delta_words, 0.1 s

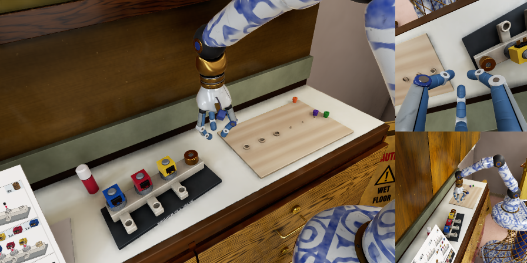R 10 427 537, 0 100 0, -93 0 36, 29, tips 0 -23 147, 19 11 147, -20 12 147. Base. Camera 562, -6 62 78, 100 9 0

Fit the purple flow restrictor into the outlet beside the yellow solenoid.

R right 48 down 2 away 27 cw 7t500500500i500500500m500500500 B500500500
